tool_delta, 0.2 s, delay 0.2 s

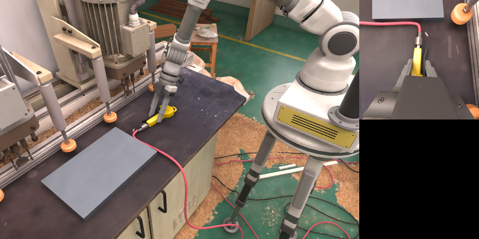R -89 669 787, -33 89 -33, -71 0 71, 34. Camera 689, 0 66 75, 100 0 0

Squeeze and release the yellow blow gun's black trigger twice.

R499501500500500499544
